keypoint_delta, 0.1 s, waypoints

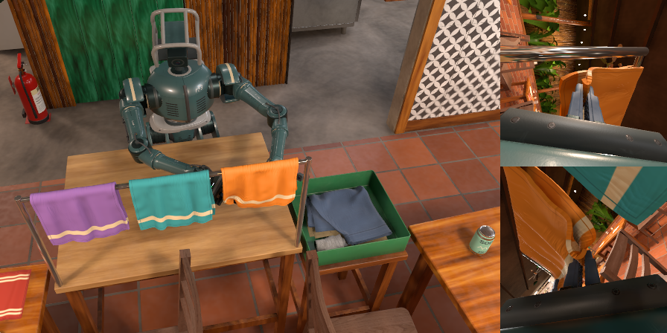R -32 1174 1066, 61 -25 -75, -46 66 -59, 6. L 138 1165 1097, 13 -44 -89, -25 -88 40, 5. Base. Camera 2242, 1 69 72, 100 -1 0

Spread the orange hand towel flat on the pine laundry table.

R496493520498503497502498502 L498496520497505498494496502 B499501500
